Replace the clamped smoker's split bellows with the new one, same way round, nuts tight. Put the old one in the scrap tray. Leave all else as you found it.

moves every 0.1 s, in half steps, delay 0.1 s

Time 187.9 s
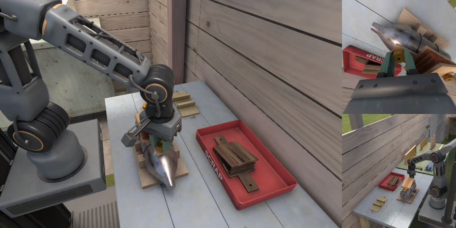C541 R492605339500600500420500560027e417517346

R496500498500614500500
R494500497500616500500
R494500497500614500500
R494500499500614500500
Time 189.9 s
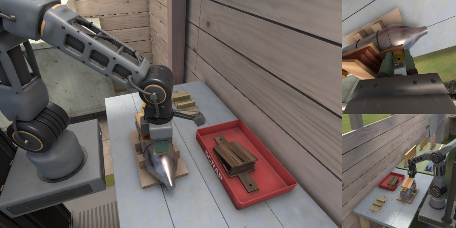C541 R491606338500600500509500400027e417517346

hold
hold
hold
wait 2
R500498500500470500500
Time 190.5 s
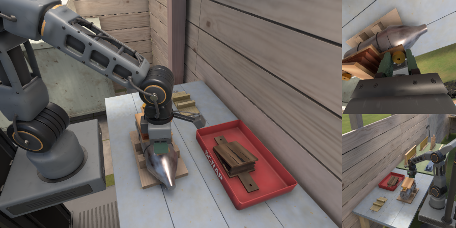C541 R491606338500600500505500400033e417517346

R500498500500436500500
R500500500500412500500
R500500500500398500500
R500500500500390500500
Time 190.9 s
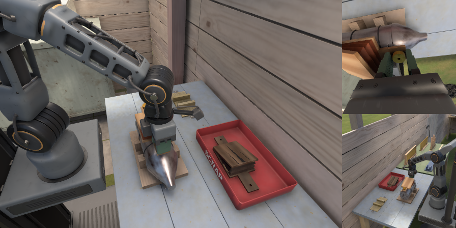C541 R491606338500600500544500410033e417517346

R500500500500388500500
R500500500500388500500
R500500500500388500500
R500500500500386500500
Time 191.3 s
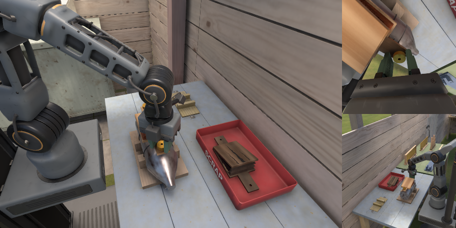C541 R491606338500600500596500471033e417517346

R500500500500386500500
R500500500500388500500
R500500500500388500500
R500500500500386500500
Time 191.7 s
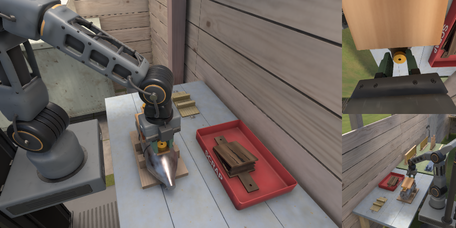C541 R491606338500600500580500561033e417517346

R500500500500388500500
R500500500500390500500
R500500500500388500500
R500500500498388500500
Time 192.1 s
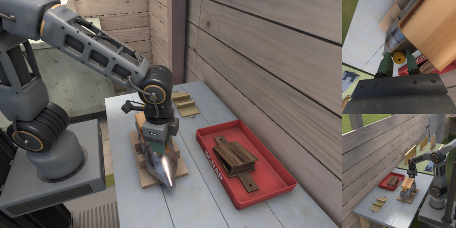C541 R491606338500600500508500600033e417517346

R500500500498388500500
R500500500500388500500
R500500500500388502500
R500500500500388500500
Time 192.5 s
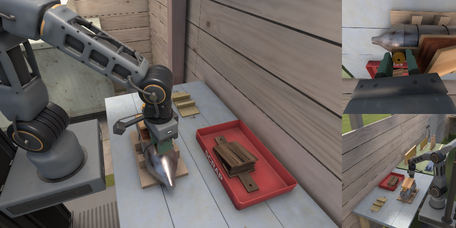C541 R491606338500600500440500580033e416517346

R500500500500388500500
R500500500500386500500
R502500500498386500500
R500500500500390500500
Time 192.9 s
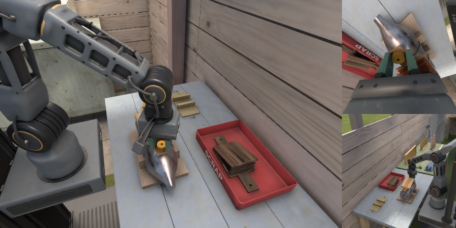C541 R491606338500600500400500509033e417517346

R500500500500388500500
R500500500500386500500
R500500500500390500500
R500500500500404500500
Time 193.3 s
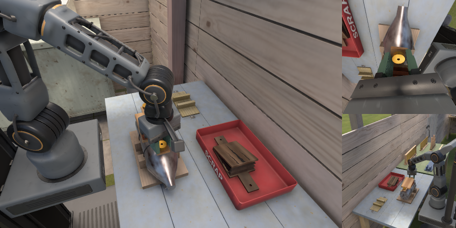C541 R491606338500600500434500425033e417517346

R500500500500422500500
R500500500500454500500
hold
hold
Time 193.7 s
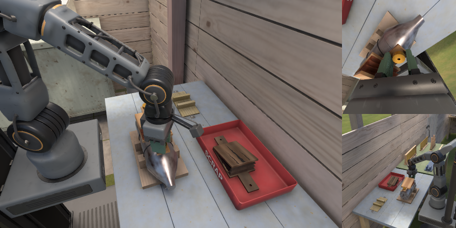C541 R491606338500600500474500403033e417517346

R500500500500500500467
hold
hold
hold
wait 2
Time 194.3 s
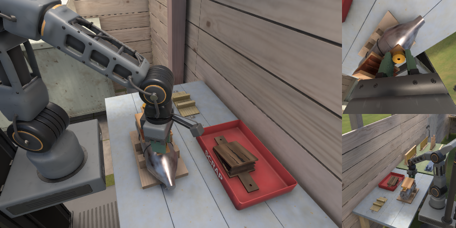C541 R491606338500600500475500403027e417517346

hold
hold
R500500498500530500500
R500500498500564500500
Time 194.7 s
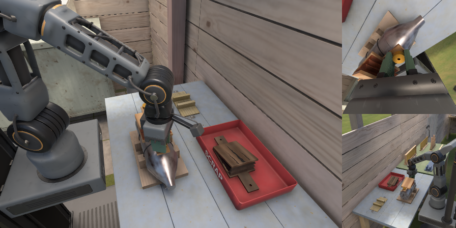C541 R491606338500600500472500404026e417517346

R500500498500590500500
R500500498500604500500
R500500498500610500500
R500500498500614500500
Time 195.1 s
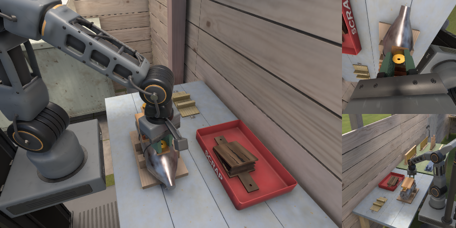C541 R491606339500600500418500443026e417517346

R498500498500614500500
R498498498500612500500
R498498498500612500500
R496498498500612500500
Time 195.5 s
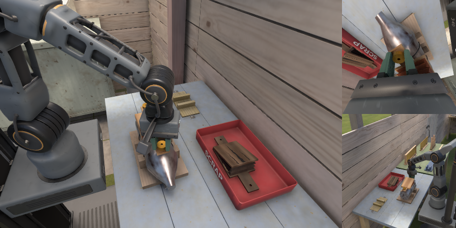C541 R492606339500600500403500522026e417517346

R496498498500614500500
R496498498500612500500
R496498498500612500500
R496498498500614500500
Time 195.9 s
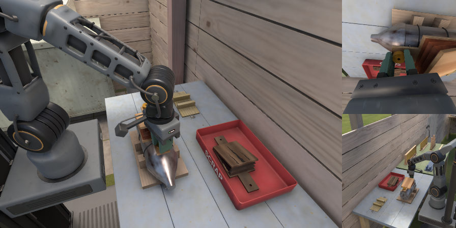C541 R492606339500600500460500592026e417517346

R494498497500614500500
R494498499500616500500
R496498500500616500500
R496498500500618500500
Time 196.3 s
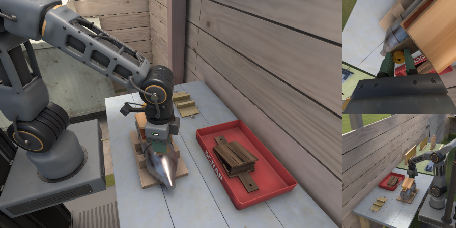C541 R491606338500600500530500595027e417517346

R500498498500616500500
R500500498500616500500
R498500498500618500500
R498500498500616500500
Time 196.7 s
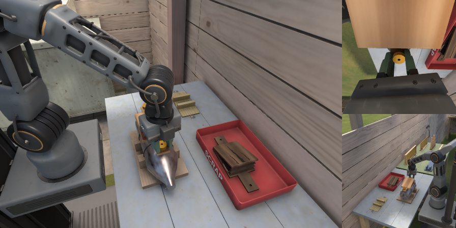C541 R491606339500600500595500532027e417517346

R498500498500618500500
R498500498500618500500
R498500500500614500500
R498500500500616500500
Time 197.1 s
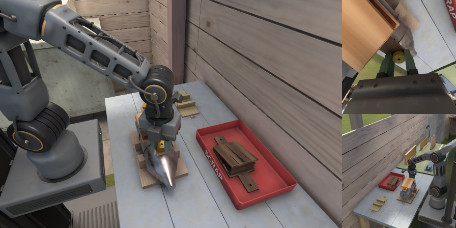C541 R491606338500600500592500461028e417517346

R498500500500618500500
R498500500500614500500
R500500500500602498500
R500500500500580498510
